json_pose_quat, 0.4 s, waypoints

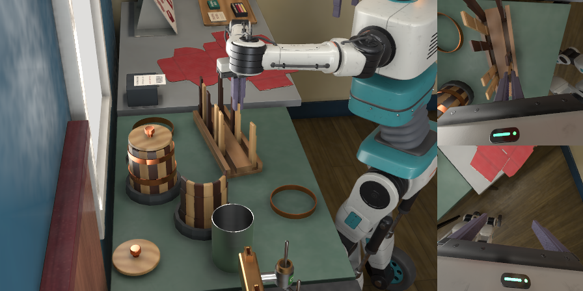R 381 -318 321, 0 0 -100, 0 -100 0, 128. L 433 258 160, 0 0 -100, -56 -83 0, 7. Base. Camera -516 1555 1130, 51 -64 -57, -78 -62 0
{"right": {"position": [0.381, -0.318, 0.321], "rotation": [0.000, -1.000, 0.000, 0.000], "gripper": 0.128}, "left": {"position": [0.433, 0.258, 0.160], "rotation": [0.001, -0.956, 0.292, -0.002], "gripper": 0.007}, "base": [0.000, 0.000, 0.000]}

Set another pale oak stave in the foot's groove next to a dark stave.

{"left": {"position": [0.433, 0.259, 0.174], "rotation": [0.001, -0.957, 0.290, -0.002], "gripper": 0.000}}
